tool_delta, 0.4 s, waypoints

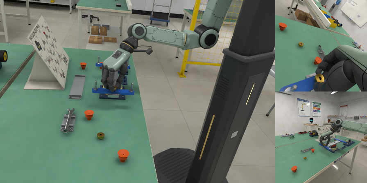R -46 515 960, -3 100 -3, -68 -4 -73, 17, tips 19 38 148, 30 75 150, 7 74 149, -13 49 76. Base. Camera 1432, 6 48 87, 99 -11 0

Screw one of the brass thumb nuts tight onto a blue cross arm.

R501501500501499537485t505539482i497479492m500481492r500501495 B500500500
